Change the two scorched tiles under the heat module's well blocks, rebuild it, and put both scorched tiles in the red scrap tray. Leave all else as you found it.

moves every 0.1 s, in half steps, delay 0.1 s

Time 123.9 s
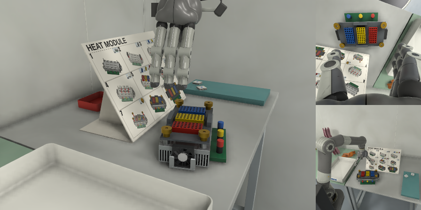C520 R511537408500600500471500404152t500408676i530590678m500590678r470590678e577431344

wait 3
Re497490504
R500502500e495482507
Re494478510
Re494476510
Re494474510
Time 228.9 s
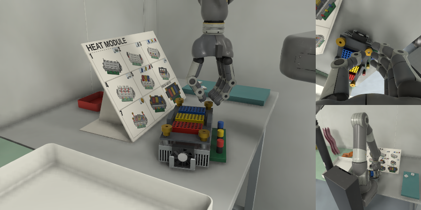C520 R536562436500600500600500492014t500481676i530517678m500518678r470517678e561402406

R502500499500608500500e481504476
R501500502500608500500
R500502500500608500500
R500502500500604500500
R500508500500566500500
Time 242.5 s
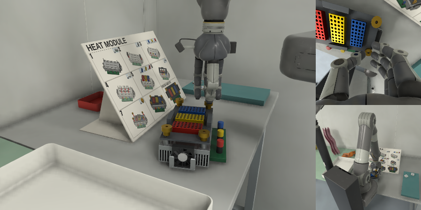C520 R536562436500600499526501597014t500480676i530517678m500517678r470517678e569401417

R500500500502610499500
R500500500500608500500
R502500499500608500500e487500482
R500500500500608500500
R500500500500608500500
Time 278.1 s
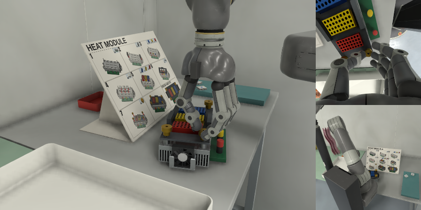C520 R526564388501600500583499444013t500480676i530517678m500517677r470517678e561405368

R499508503501458502500
R499508503500414500500m500502503
R498508501500390500500
R498508501501384502500
R498508501501384502500m500503503
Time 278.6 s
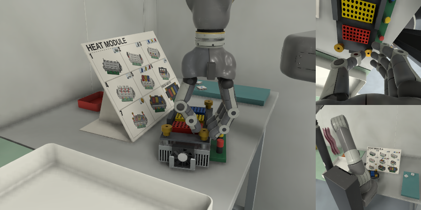C520 R526563388500600500599500515013t500480676i530517678m500517677r470517678e561403375

R498510501500384500500
R496508502500384500500
R496508502498384501500
R498508501498384501500m500502502
R500506500498384501500
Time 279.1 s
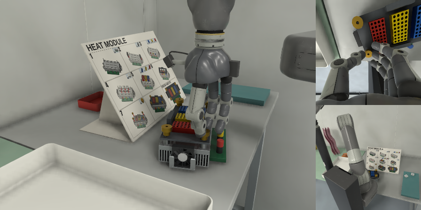C520 R525564388500600500534500594018t500480676i530517678m500521680r470517678e560402385

R502504499500384500500m500498500
R503504501500384500500m500496499
R501504502500384500500t500500501m500496498
R501504502500384500500m500495498
R501504502500384500500m500495498
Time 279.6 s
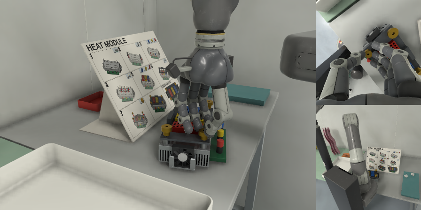C520 R525564387500600500433500574018t500479676i530517678m500521680r470517678e559402393

R501504502500384500500m500494497
R501504502500384500500
R499506503500384500500t500501500m500494497
R499504503500384500500m500494497
R499504503500384500500t500502500m500493497
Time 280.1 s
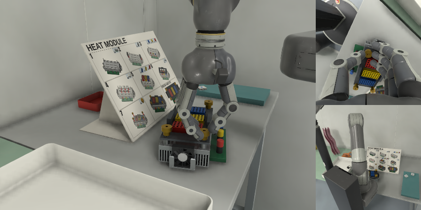C520 R526564387500600500403500475017t500479676i530517678m500520679r470517678e559403402

R499506503500384500500e494510541
R499504503500384500500m500493498
R497504504500384500500
R496504502498384501500t500502500m500492498
R498504501498384501500
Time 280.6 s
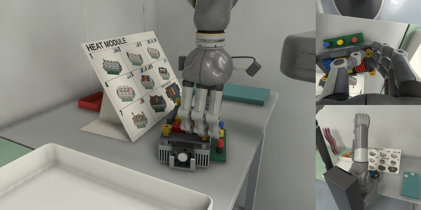C520 R526564388501600500477500403017t500480676i530517678m500519678r470517678e559405413

R496504502498384501500m500491498
R496504502500386500500
R496504502501388502500
R497506499498390501500m500490497
R497506499498392501500t500502500
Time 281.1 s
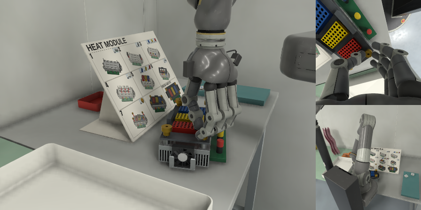C520 R526564388500600500573500432016t500479676i530517678m500519679r470517678e558408422

R496502500500418500500
R497500499500460500500t500503499m500490496
R497496499500500500500
R497488499500530500500m500489496
R497488499501558502500t500503499
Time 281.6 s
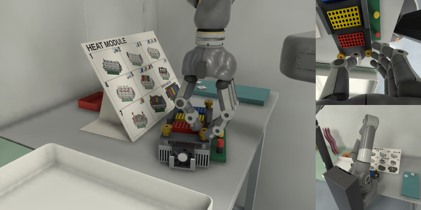C520 R526562388501600500588499453010t500481676i530517678m500514677r470517678e560408425

R498494501501584502500t500501500m500496499
R498498501500600500500t500499500m500503501
R498500501500606500500m500507502
R498500501500608500500m500507502
R500500500500610500500m500505502
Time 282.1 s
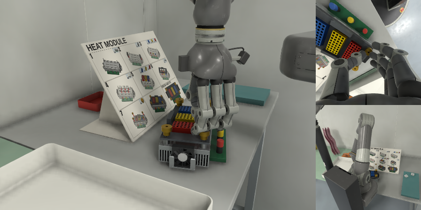C520 R525562388500600500515500401011t500481676i530517678m500515677r470517678e561405416

R500500500500610500500
R503500501500608500500
R501500502500608500500
R500500500500610500500
R500500500500610500500
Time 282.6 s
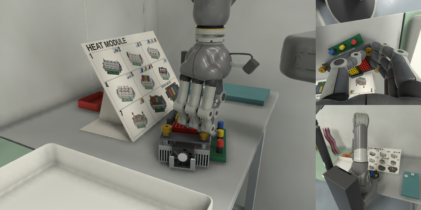C520 R526562388500600500421500438013t500481676i530517678m500517678r470517678e561403407

R500500500501608502500
R500498500501608502500
R502498499500608500500
R500500500500608500500
R500500500500610500500
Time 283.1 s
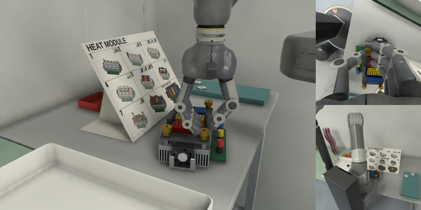C520 R525562388500600500407500537014t500481676i530517678m500517678r470517678e562401398

R500500500500610500500
R500500500500608500500
R500500500500608500500
R500500500500608500500
R502500499500608500500
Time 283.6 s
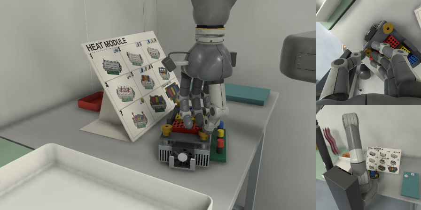C520 R525562388500600500487500599014t500481676i530517678m500517678r470517678e562401390

R502500499500608500500
R500500500502608499500
R500500500502608499500e499502471
R500500500500608500500
R501500502501610502500
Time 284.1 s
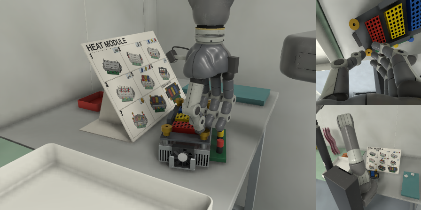C520 R525562388500600500579500561014t500481676i530517678m500517678r470517678e563401382

R501500502500610500500
R500500500500608500500
R500500500502602499500
R502500499502588499500
R500500500500578500500
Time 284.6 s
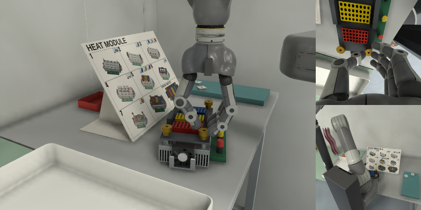C520 R526562388500600500595500468014t500481676i530517678m500517678r470517678e563402372

R500506500500556500500
R500516500500526500500e485514479
R500518500e483514484
Re490508494
hold
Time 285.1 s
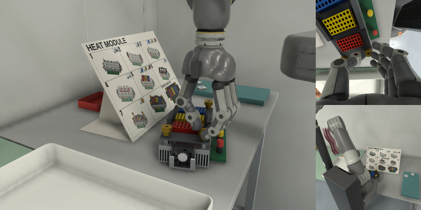C520 R526563388500600500583500444013t500481675i530517678m500517677r470517678e562405368

hold
R498508501501452502500t500499501
R498508501501404502500m500501502
R499508503500386500500
R499508503500384500500
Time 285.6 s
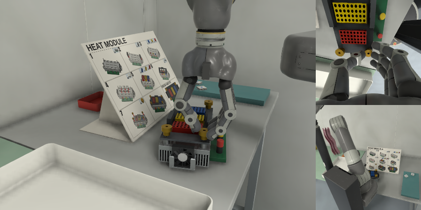C520 R526564387500600500600500497014t500480676i530517678m500517677r470517678e561403373

R499508503501384502500
R499508503501384502500m500501502
R498506501500384500500m500501502
R498506501500384500500t500501500
R500506500500386500500m500498500
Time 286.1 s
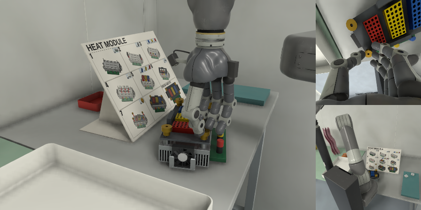C520 R526564388500600500550500587018t500479676i530517678m500521680r470517678e560402383

R500504500500386500500m500497499
R500504500500384500500m500496499e492502542
R501504502500384500500m500495499
R499504503500386500500m500494498
R500504500499386498500t500502500m500494498
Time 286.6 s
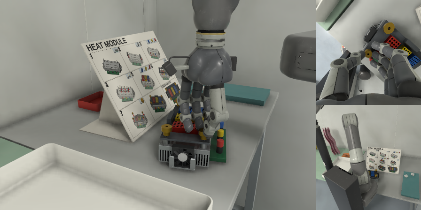C520 R526564388500600500448500585018t500479676i530517678m500520680r470517678e560402392

R501504502499384498500m500494498
R501504502500384500500
R501504502500386500500t500503499m500493497
R499504503500386500500
R499504503500384500500m500492497
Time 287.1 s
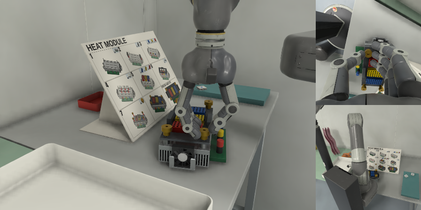C520 R526564388500600500400500495018t500479676i530517678m500520679r470517678e559403401

R499504503500384500500m500492497
R498504501500386500500t500504500m500491497
R498504501498386501500
R498504501498384501500t500504499m500491497
R498504501500384500500t500505499
